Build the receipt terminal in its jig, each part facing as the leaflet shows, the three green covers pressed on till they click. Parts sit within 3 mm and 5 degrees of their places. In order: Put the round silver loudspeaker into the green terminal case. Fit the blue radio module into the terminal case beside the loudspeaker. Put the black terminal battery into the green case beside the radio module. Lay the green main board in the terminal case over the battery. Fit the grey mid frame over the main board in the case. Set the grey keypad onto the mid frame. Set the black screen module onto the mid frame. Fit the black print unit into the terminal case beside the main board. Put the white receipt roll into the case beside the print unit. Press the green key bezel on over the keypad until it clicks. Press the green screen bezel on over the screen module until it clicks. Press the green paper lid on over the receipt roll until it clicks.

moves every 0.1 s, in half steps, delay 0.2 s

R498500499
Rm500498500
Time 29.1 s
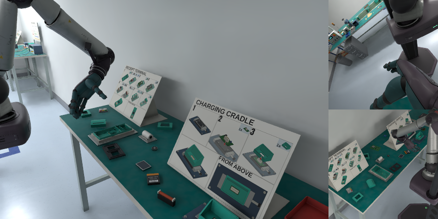C522 R433568440540545420412542480096t515488623i521606624m504606625r487607622l472604602e394480438

Ri498500500m500481499r500489501l500498501
Ri496500500m500456485r500458494l502476507
Ri495500500m502446462r502437467l506446496
Rm502461457r503451448l507440468
Ri498500500m502484471l505464455
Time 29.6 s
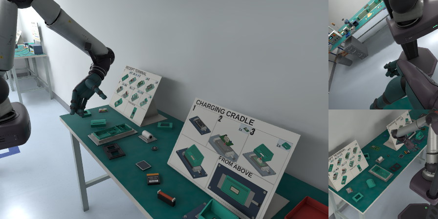C522 R433568440540545420412542480091t515488623i519605624m504582622r487588622l472596606e394480438

Rl501490466
Rm500499494l500501485
Rt500501500i500499500m500500495r500501495
R508506506510508497500t500512501i500489501l500501497
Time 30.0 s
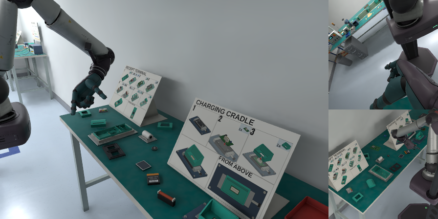C522 R433568440540545420412542480072t515488623i515605624m506544579r490539571l479538564e394480438

R524518519524520496500t500515501i500487501
R539530531540534494500t500514501i500485501
R552540538551544490500t500513500i500486500
R557544543561552488500t500513500i500487500
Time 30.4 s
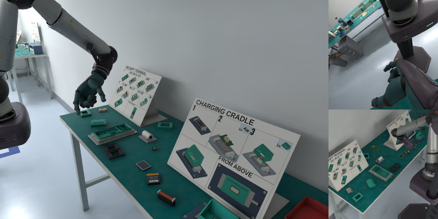C522 R436570442535551421411545489053t515501624i515593625m506544574r490540566l478539560e395481437

R557546545564556485500t500513500i500488500
R557546545564560485500t500510500i500495500
R557548543562562485500t500502500i500495500
R556548541560564486500t500502500
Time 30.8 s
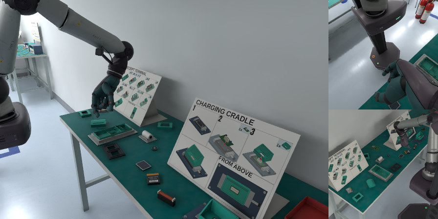C522 R443577450519572433416547527031t515514624i515578625m506544574r490540566l478539559e400485432

R556548541558568486500t500499500i500499500e519536433
R555550541555570487500t501513498i501488498m500500498r500500498l501500499
R555552543553572488500t500501500i500499500m501500500r499500500l501500500
R556554545546576488500t501512498i501489498m500500499r500500499l500500499
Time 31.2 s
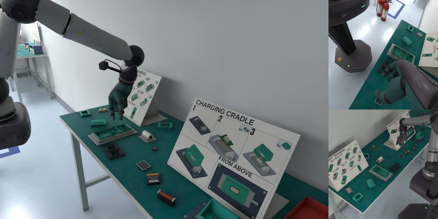C522 R454588459503592462443533576025t515519624i516574625m506544574r490540566l478539559e404490422

R559556549543578489500t499496501i499505501m500500501r500500501l500500501
R560560552537580490500
R563566556533584491500
R567574563525584493500
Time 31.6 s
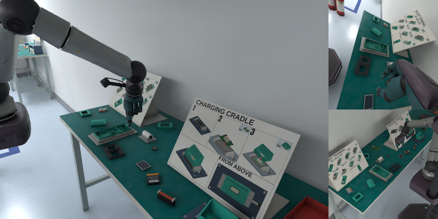C522 R463596467498599485480514597013t516527624i516566624m506544573r490540565l479539559e407497413

R570582568517584493500
R569586571507576494500
R561586566501566496500
R547580552497550497500
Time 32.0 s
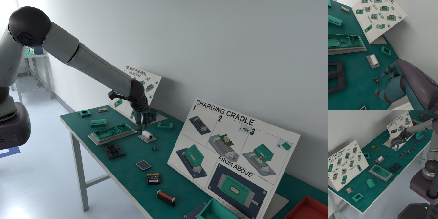C522 R477611480499600503535497594022t515521625i515573626m506544574r490540566l479539560e413504411

R532572535495536497500
R518552520496522499500
R505530509
R501510504
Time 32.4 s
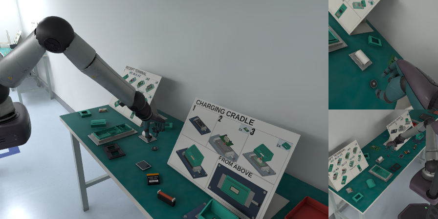C522 R486625488500600502561498579022t515521625i515573626m506544574r490540566l479539560e422510424

R498500501499500498500
R498498501
hold
R498510501
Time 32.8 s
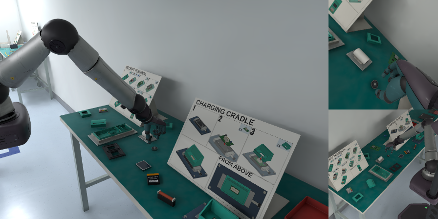C522 R486627489500600501563499578022t515521625i515573626m506544574r490540566l479539560e424512427

R499526504
R502542506
R502548506
R501544502
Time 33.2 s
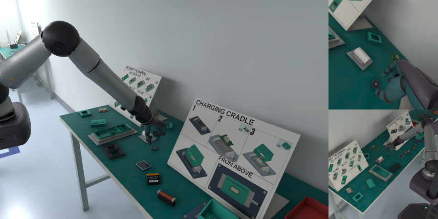C522 R486629489501600501563499578022t515521625i515573626m506544574r490540566l479539560e424513427

R498532501t500503500i500498500
R498520501t500507500i500495500
R498510499i500495500
Rt500506500i500494500
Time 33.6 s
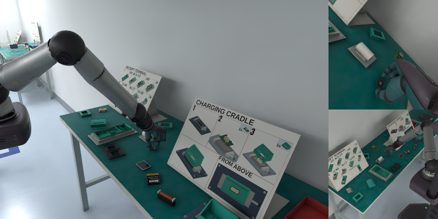C522 R487637490501600501563499578020t515523625i515572626m506544574r490540566l479539560e428519427

Rt500505500i500494500
Rt500502499i500497499
Rt501506498i501493498m500500499r500500499l500500499
Rt501511497i501489497m500500497r500500497l501500497
Rt501512497
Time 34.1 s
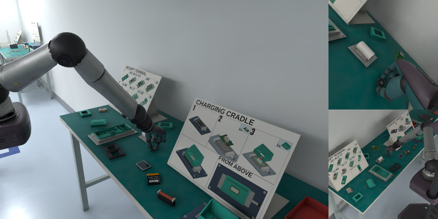C522 R486638490501600501563499578012t515528625i515567626m506544574r490540566l479539560e428520426

Rt501512497i502489497m500500497r500500497l501500497
Rm500500497r500500497
R498498501m500500497r500500497l500500498
Ri501489497m500500497r500500497l500500498
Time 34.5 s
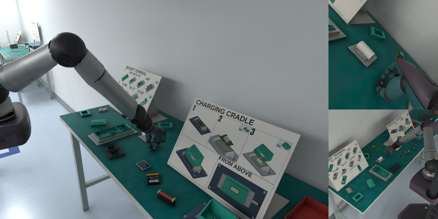C522 R486638490501600501563499578011t515529624i515566625m506544571r490540563l479539557e428520426

hold
Rt501512497m500500497r500501497l500501498
hold
Rm500500497l500501498
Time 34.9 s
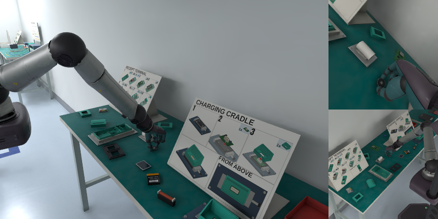C522 R486638490501600501563499578011t515529624i516566625m507544567r490540560l479539554e428520427

Rt501509498i501492498m500500499
Rt500502500i500498500m500500501l500500501
R499496498t500499500i500501500r500500501
Rt500497500i500503500
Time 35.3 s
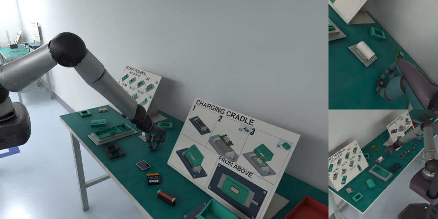C522 R486638490501600501563499578011t515528624i515566625m507544564r490541557l478541552e428520427

R499498498t500494500i500505500m500500501
Rt500493500i500506500m500500504r500499503l500500502
R498502501t500506500i500495500m500500509r500500508l501499506
R498502501t500507500i500494500
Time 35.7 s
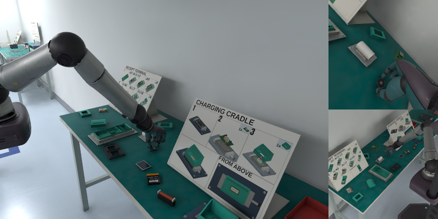C522 R487638490501600501563499578017t515525625i515570626m507544566r490541558l478540553e428520426

R498502501t500507500i500494500
Rt500502499i500498499
Rt500506498i500494498m500500499r500500499
Rt501511497i501490497m500500497r500500497l500500498
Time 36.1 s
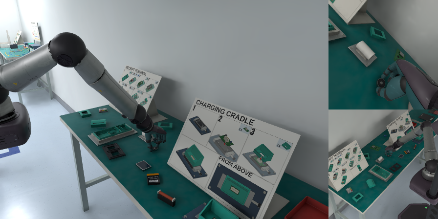C522 R487638490501600501563499578014t515527625i515567626m507544574r490540566l479539559e428521427

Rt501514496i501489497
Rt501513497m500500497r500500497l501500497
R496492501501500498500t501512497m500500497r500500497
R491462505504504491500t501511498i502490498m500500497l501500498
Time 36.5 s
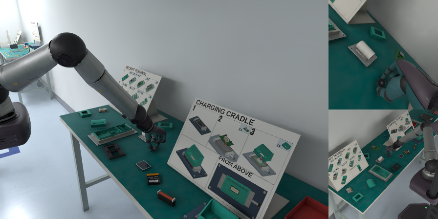C522 R487638490501600501563499578012t515528624i515566625m507544572r490540564l479540558e428521427

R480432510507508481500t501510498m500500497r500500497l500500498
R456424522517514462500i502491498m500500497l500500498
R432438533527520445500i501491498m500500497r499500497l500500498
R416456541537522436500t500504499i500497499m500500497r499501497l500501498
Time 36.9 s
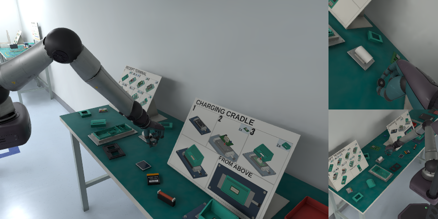C522 R486633491505600503564495577012t515528624i515566625m507544568r491540561l479540555e426517424

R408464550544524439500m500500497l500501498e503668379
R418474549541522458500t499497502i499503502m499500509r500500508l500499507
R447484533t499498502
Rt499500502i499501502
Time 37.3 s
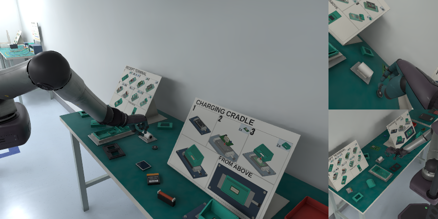C522 R474624497539591517565460565000t516539622i517556623m507544564r490541557l479541552e424530403

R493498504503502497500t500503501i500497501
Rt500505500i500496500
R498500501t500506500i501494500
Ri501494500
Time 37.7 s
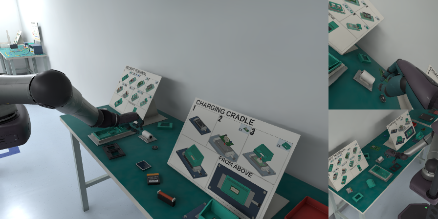C522 R468622502548584524565447555000t515538625i516558626m506544574r490540566l479539560e425542400

R499498498t500497500i500498500
R516482490498504509500t500483499i498515499
R538466479497510519500t500480499i498519499
R569472465491520536500i499516499
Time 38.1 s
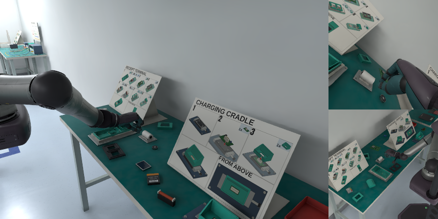C522 R468622502548584524565447555000t515539625i516554626m506544574r490540566l479539560e425542400

R591498455486530549500e495376576
R588532458483534558500e506386616
R567556472481532559500e513406650
R538564488482526548500
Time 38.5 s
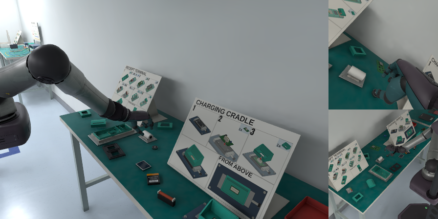C522 R480621495530594514581467548022t515521624i515572625m506544574r490540566l479539560e423527405

R522560496486518535500
R508542500491512521500
hold
R498506499
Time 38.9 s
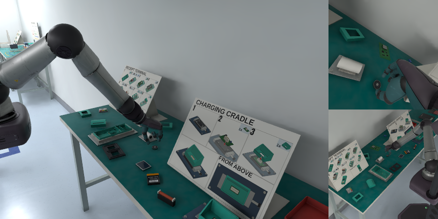C522 R486632492504600502593496538023t515521624i515573625m506544574r490540566l479539560e426515429

hold
hold
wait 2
R502510499
R504520499
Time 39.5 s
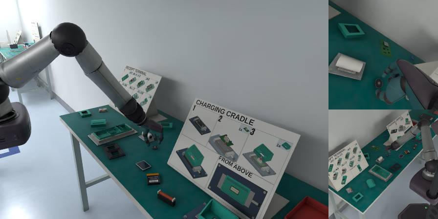C522 R486634492501600500593499536023t515521624i515573625m506544574r490540566l479539560e426514435

R504524499
R501522498t500505500i500496500
R499514498
Ri500496500
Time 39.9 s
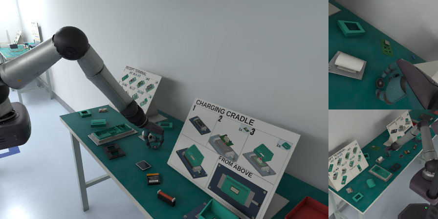C522 R487637492501600500593499536022t515521624i515572625m506544574r490540566l479539560e428517435

Rt501504500i500496500
Rt500504500i500496500
Ri500496500
Rt500505500i500496500
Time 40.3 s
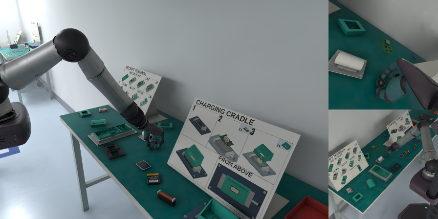C522 R487638492501600500593499536016t515525624i515568625m506544574r490540566l479539560e428518434

Ri499500500
Rt501504499i500497499
Rt501508498i501493498m500500498r500500498l500500498
R500502500t502512497i502489497m500500497r500500497l501500497
Rt501513497m500500497r500500497
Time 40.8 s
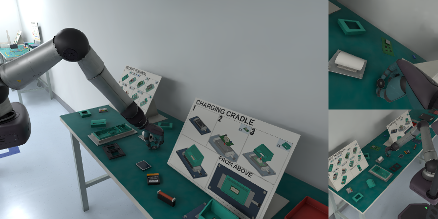C522 R487638492501600500593499536015t515525625i515566625m506544574r490540566l479539560e428518435

Rm500500497r500500497l501501497
Rm500500497r500500497
Rm500500497r500500497l500500498
Rm500500497r500500497l500500498
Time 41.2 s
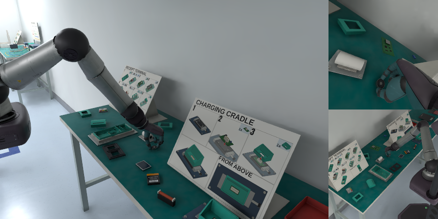C522 R487638492501600500593499536013t515526624i516564625m506544571r490540562l479539556e428518435

R498496499
R492468502502500493500t501511498m500500497r500501497l500501498
R485442504505500486500t501510498i500492498m500500497l500501498e483482453
R466434511511502472500m500500497e487512406
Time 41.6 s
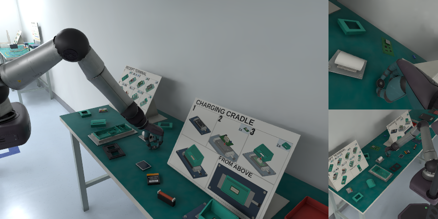C522 R487638492501600500593499536013t515526624i516564625m506544567r490540559l479540554e428518435

R449444520518502458500i501492498m500501498r500501499l500501499e498554385
R438454531525504448500t501509498l500501499e508588392
R426462542533504437500r499501499e518618419
R409470553540504440500i501492498r499501499e524636450
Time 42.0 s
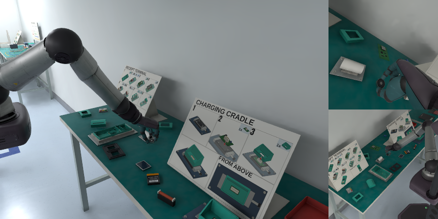C522 R483629494514599505593485535013t515526624i515564625m506544563r490541557l478541552e426519422

R387478565540504456500e528628488
R373484575534504479500e530606527
R368492581523504502500e530576552
R373498582508504523500e528546573
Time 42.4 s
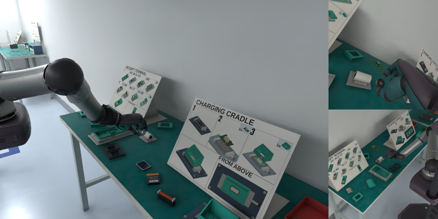C522 R470623502546586523582449526013t515526624i515564625m506545563r490542556l478542551e430539411

R388502576487504545500e522508581
R401504570468504560500e516480591
R410510565459504565500e513472596
R417516560458504559500e510484601
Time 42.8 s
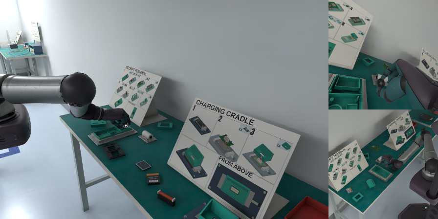C522 R448622516539588528587455519013t515526624i515564625m506545563r490542556l478542551e434549422

R432528547468504542500
R452536531478502525500
R473530514
hold
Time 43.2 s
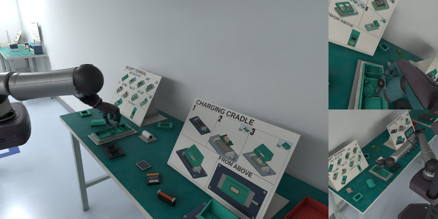C522 R433626526507600505597492523013t515526624i515564625m506545563r490542556l478542551e436546439

hold
R499498498501500502500
hold
hold
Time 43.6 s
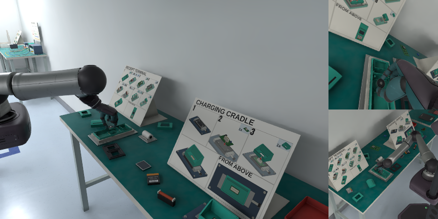C522 R429630528502600500597498523013t515526624i515564625m506545563r490542556l478542551e437548444

R500500500
R502504501
R502508501501502502500
R502508499
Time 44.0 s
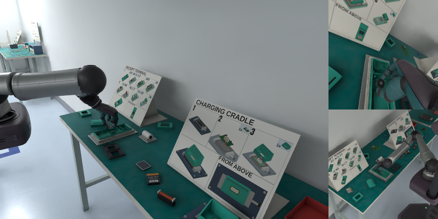C522 R429630528501600500597499523013t515526624i515564625m506545563r490542556l478542551e437548444

R502508499
R499510498
R499510498
R498510499
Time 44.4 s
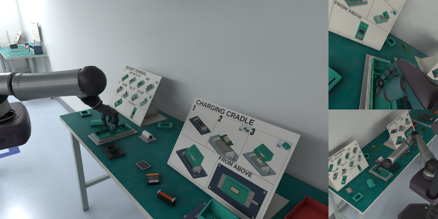C522 R430631528501600500598499522013t515526624i515564625m506545563r490542556l478542551e437548444

R499510498
R499510498
R499508498
hold
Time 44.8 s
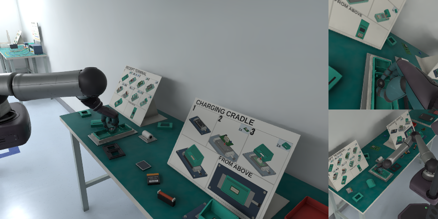C522 R430634528500600500598499522013t515526624i515564625m506545563r490542556l478542551e437549444

hold
Rt499508498r500501500
hold
hold
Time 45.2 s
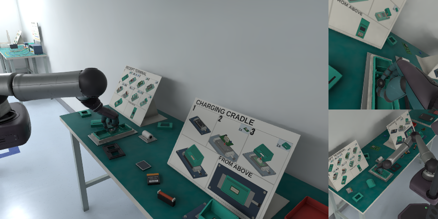C522 R430634528501600500598499522013t515526624i515564625m506545563r490543556l478542551e437550445

Rt501506499i501494499
Rt500502500i500498500
R499496498t501499500i500501500
Rt500496500i500503500
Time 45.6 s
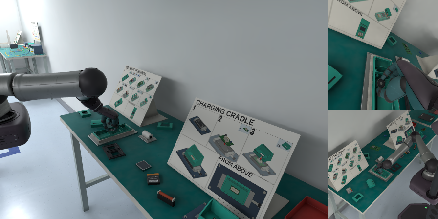C522 R430634528501600500598499522014t514526624i515565626m506545563r490543556l478542551e437550445

R498492501t500496500i500503500
R498486501
R498466499t501500500i500503500m500499505r500498503l500498504e498486494
R499448498m500500506r500499503l500499503e498476486
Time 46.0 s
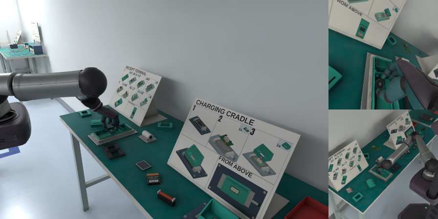C522 R430634528501600500598499522019t514523624i515568626m506545563r490543556l478542551e437550444

R499454498m500500506r500498506l501498505
Rm500501504r500499504l501500503
R498492499m500500502l500500503
Rm500500502r500500502l500500502
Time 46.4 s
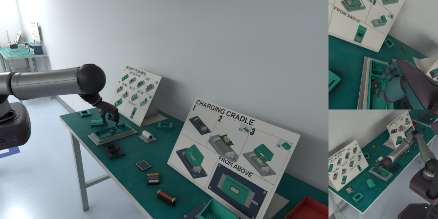C522 R430627528501600501598499522020t515523624i515571626m506545569r490541561l478540556e437546443

Rm500500502r500500502
R501494498501500498500t500499500i500501500r500500502l501500501
R515472488502502493500m500500502r500500502l501500501
R535448474508504483500
R564444452523506463500m500499501l500499501e493470427
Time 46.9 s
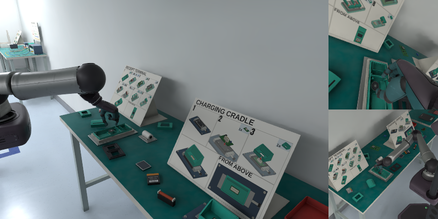C522 R430626528501600501598499522021t515523624i515572626m506545572r490541564l479540558e437546443

R588458433539508444500m500499501e490494408
R603478421548510433500r500500501e490526393
R610490417551510435500
R618496417535512451500
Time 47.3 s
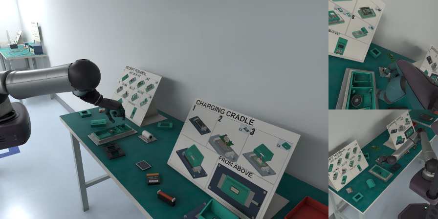C522 R440618522520597511596479517021t515522624i515572626m506544574r490541565l478539559e435541433

R627498416513514472500e478498427
R632498419490516492500e478468450
R629498424471520508500e484446477
R614498438450522524500e492422525
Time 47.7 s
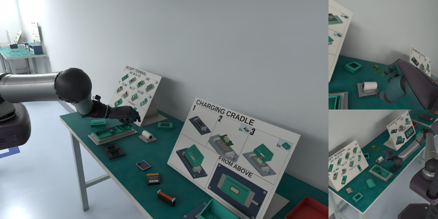C522 R465616507550582527585448502021t515522624i515572626m506544574r490541566l478539560e432545417

R597498453434524538500e500416570
R582500468422524548500e508428606
R572502475418524551500e514462621
R566508476419522546500e519500625
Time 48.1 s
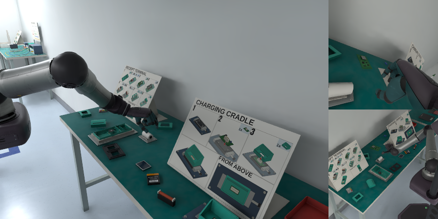C522 R485617495538592494592462505021t515522624i515572626m506544574r490541566l478539560e431533418

R560516478426520542500e520532623
R554528477438516533500e518552605
R544538478452512523500
R529530484472506512500
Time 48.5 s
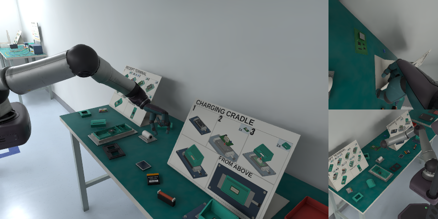C522 R496619489509585449600491503021t515522624i515572626m506544574r490541566l478539560e433530439

R512516491486502504500
hold
hold
hold
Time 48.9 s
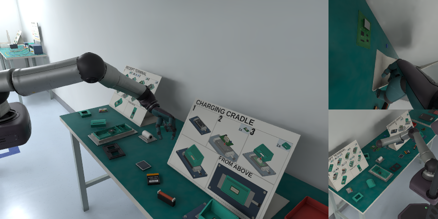C522 R501623486501576435600499500021t515522624i515572626m506544574r490541566l478539560e435538450

hold
Re495482520
Re487462537
Re481450553
Re477450560
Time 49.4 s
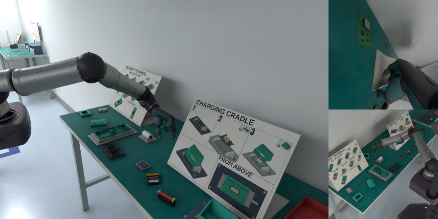C522 R500624486501576435600499500021t515522624i515572626m506544574r490541566l478539560e435538450

Re474454565
Re472460565
Re471466564
Re470472566
